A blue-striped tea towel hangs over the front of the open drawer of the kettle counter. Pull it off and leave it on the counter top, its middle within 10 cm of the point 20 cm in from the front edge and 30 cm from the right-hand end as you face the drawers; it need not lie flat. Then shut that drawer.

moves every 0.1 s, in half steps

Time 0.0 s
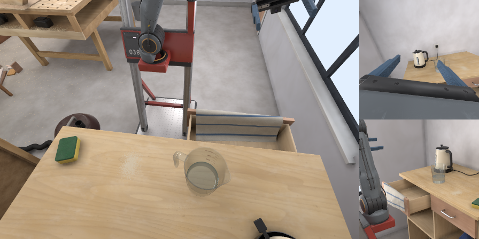C555 R575558378484506401407532517128e490513459

R500500500500500500496
R497514497504500500500
R493538494512498502488
R488568488519496505500
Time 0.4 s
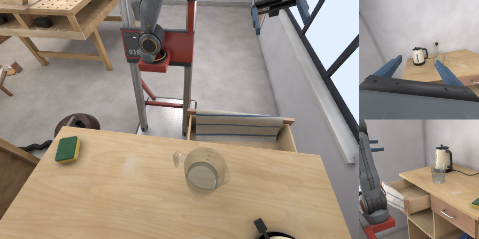C555 R574564377485512402406530518116e489513458

R485592485525494507493
R482604483528494506500
R481606484532494504492
R481610484533494506500
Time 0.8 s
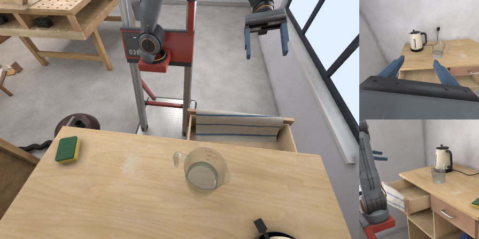C555 R570587373488532406404521519101e488513457

R481608484533494506492
R481608484533494506500
R481608484533494506493
R481608486533494506500
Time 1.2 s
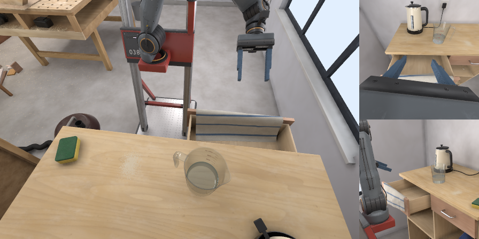C555 R566611369490553416402512519086e489514454

R483606485531494507492
R486608486531492507500
R488608486533492506497
R490598487528494506500
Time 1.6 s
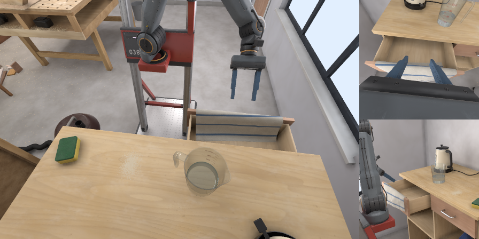C555 R563634366491570429401502515075e495516448

R497586486519496503500
R502568488510498502500
R502552490504500500500
R504530494
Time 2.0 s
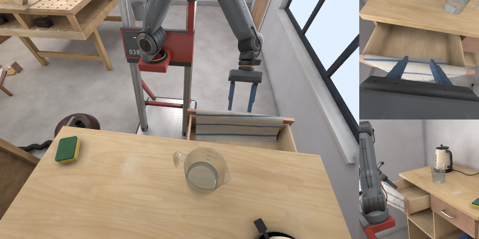C555 R563647363490574434401500515075e503520442

R501512497
hold
hold
hold
R500510500
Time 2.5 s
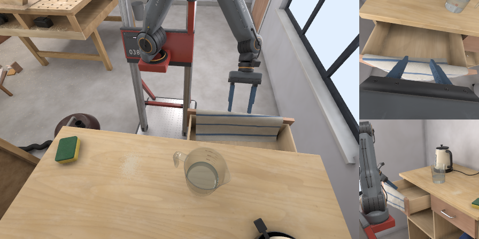C555 R564649363490575434401500514075e504521442

R499526498
R499528498
R500518500500498500485
hold
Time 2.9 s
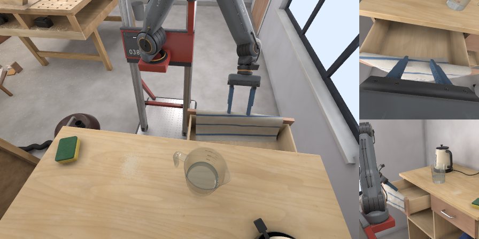C555 R564652363490574434401500514075e506522440

R500508500
R498506501
R498506501502500499490
R500506500502500499490
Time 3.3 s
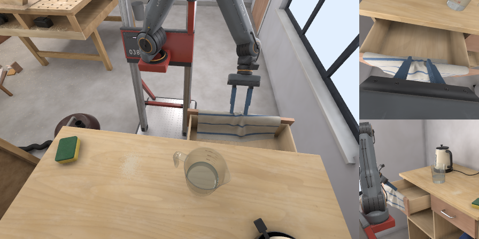C555 R564652363491574433401500514051e506522441

R500504500502500499494
hold
R498506501500500500481
hold
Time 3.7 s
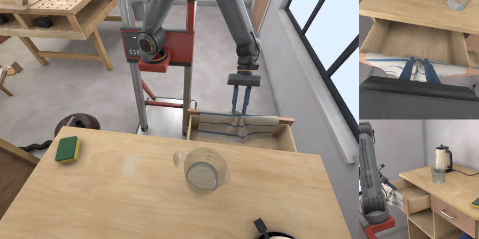C555 R564652363491574433401500514026e506522441

R500504500
hold
R500506500502500499474
hold
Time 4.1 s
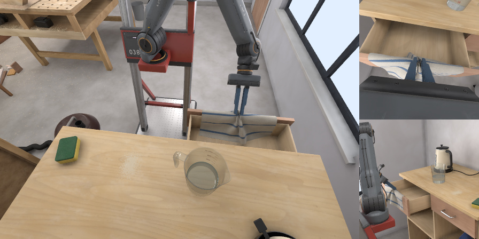C555 R564652363491574433401500514016e506522441

R498504501
hold
hold
hold
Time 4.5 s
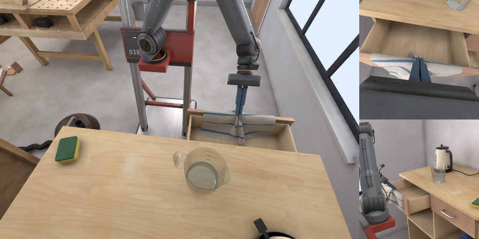C555 R564652363491574434401500514003e506522441

hold
hold
hold
R497482499
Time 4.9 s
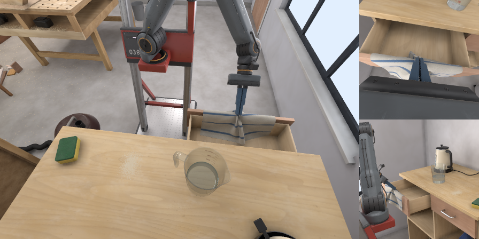C555 R564652363491574434401500514003e506522441

R497454499
R500424500
R502404499
R500396500
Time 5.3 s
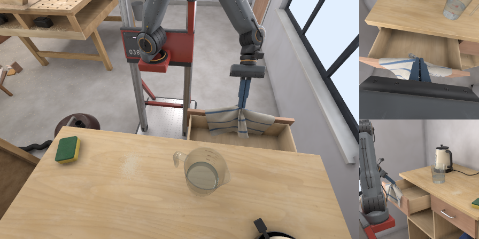C555 R564640363491575434401500513003e497517445

R495394498
R489394494
R481396491
R472400484
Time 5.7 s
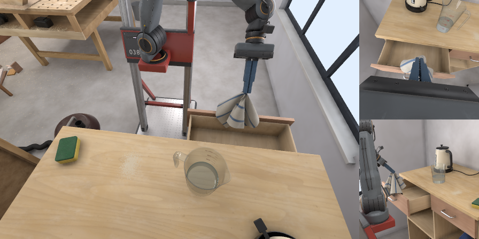C555 R561614362491575434401500513003e484512450

R463406479
R453412474
R442418470
R445432471
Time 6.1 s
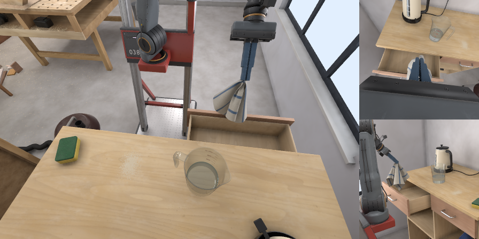C555 R551595356491575434401500513003e471510455

R453450474
R472472485
hold
hold
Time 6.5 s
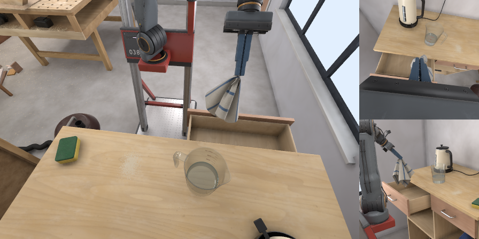C555 R544588353491575434401500514003e466509457

R500500500
hold
hold
hold
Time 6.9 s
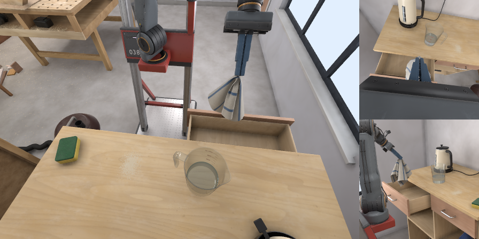C555 R544588353491575434401500514003e467509457

hold
hold
hold
hold
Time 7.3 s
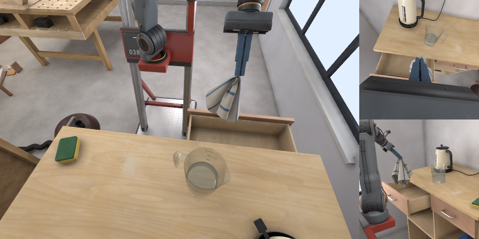C555 R544588353491575434401500514003e466509457

hold
hold
hold
hold
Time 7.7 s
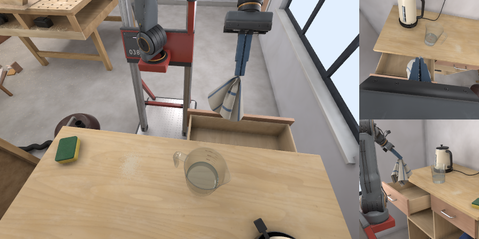C555 R544588353491575434401500514003e467509457

hold
hold
hold
hold
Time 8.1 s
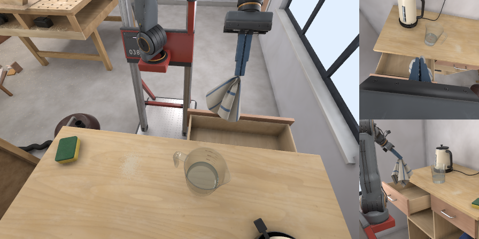C555 R544588353491575434401500514003e467509457

hold
hold
hold
hold
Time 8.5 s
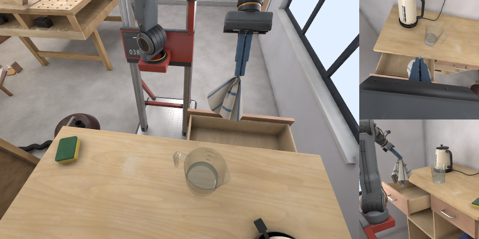C555 R544588353491575434401500514003e467509457

hold
hold
hold
hold
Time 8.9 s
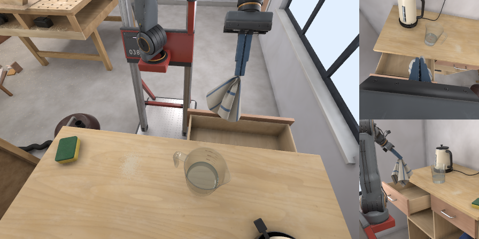C555 R544588353491575434401500514003e467509457

hold
hold
hold
hold
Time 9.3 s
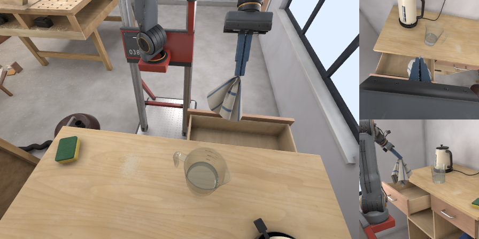C555 R544588353491575434401500514003e467509457

hold
hold
hold
hold
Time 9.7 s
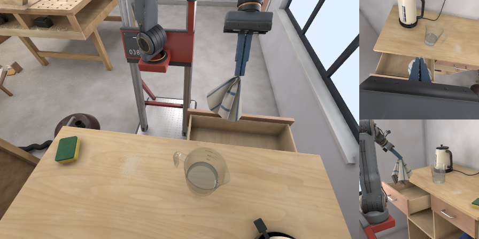C555 R544588353491575434401500514003e467509457

hold
hold
hold
hold
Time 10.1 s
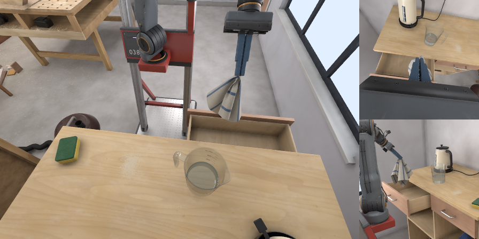C555 R544588353491575434401500514003e467509457

hold
hold
hold
hold
hold
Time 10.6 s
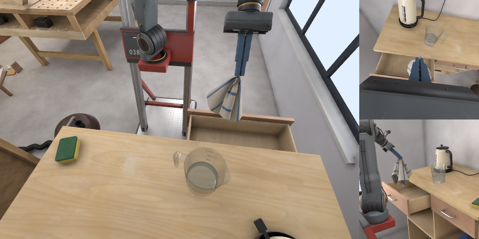C555 R544588353491575434401500514003e467509457

hold
hold
hold
hold
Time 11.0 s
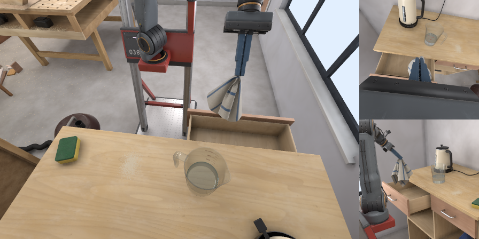C555 R544588353491575434401500514003e467509457

R466500492500504500500
R431500485500510500500
R406498482502514499500
R397500480502514499500
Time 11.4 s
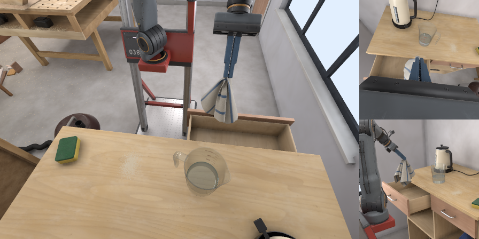C555 R532588350487575435402501520003e461509461

R389500479500516500500
R390500480501516502500
R391500478501516502500
R392500473500516500500
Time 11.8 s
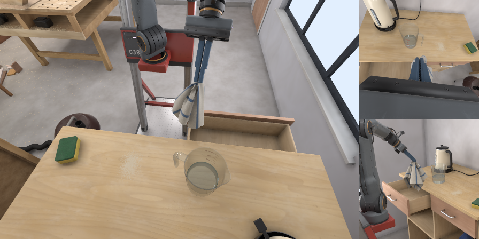C555 R508588346481576438405501530003e455509468

R393500471501516502500
R394498468501516502500
R398500462501516502500
R398502458501516502500
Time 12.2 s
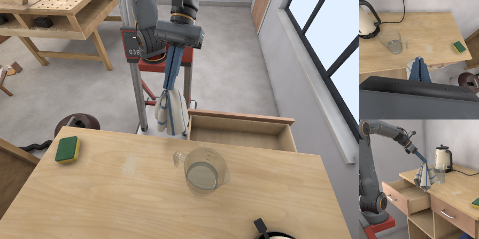C555 R488588340475576440408501539003e455510471

R400502451500516500500
R404500445500516500500
R411500437499510503500
R417502430495504504500
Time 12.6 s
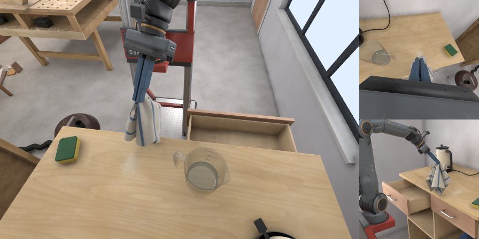C555 R466589328469577444413501549003e459509465

R422502422493502505500
R430502414493502505500
R438504409493500505500
R445506404493500505500
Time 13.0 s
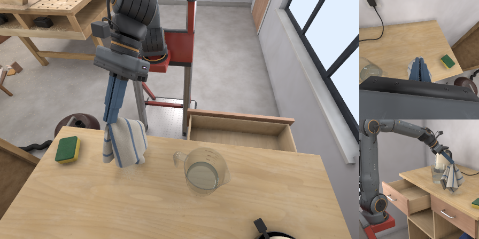C555 R448590309467574442413500550003e461510451

R448516405493500503500
R450530410493500503500
R459550426493500505500
R472568442
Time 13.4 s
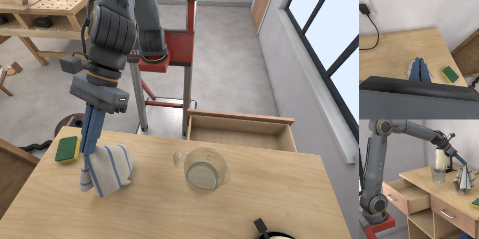C555 R438594292465572440414500550003e461513434

R483578464
R492588480
R497590493
R500592500
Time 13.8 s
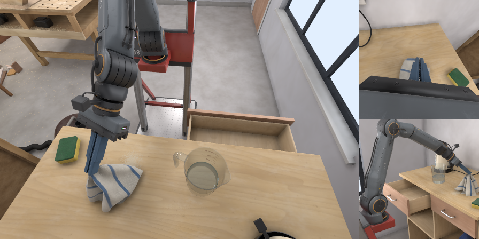C555 R435615285464570439414500550003e460517422

R502590504
R502590504
R501576502
R501556502
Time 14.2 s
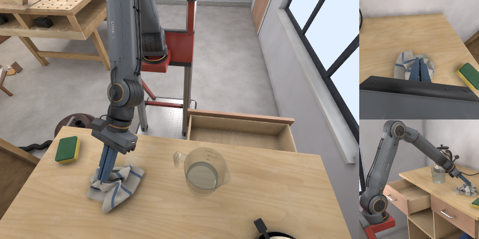C555 R435633285464570438413500550003e461521414

R501532502
hold
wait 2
R500500500500500500540
R500500500500500500540
